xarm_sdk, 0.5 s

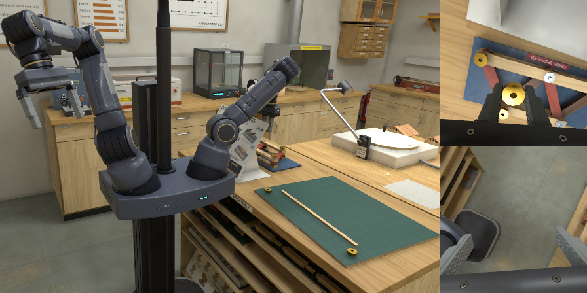R 255 -389 440, 35 20 -91, 50 -86 0, 110. L -147 594 190, 1 0 -100, -98 -20 -1, 28. Base. Camera 1159 -488 675, -80 50 -33, 51 86 4
right.set_servo_cartesian([254.9, -389.0, 440.2, 179.9, -24.0, 30.3])
right.set_gripper_position(850)
left.set_servo_cartesian([-146.6, 594.3, 189.5, -179.7, -0.3, -78.4])
left.set_gripper_position(218)
base.move(0.0, 0.0, 0.0)

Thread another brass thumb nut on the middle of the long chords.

right.set_servo_cartesian([254.0, -388.7, 440.7, 179.9, -24.0, 30.3])
left.set_servo_cartesian([-234.7, 598.6, 132.8, -179.8, 0.1, -78.4])
left.set_gripper_position(133)
base.move(0.1, 0.0, 0.0)
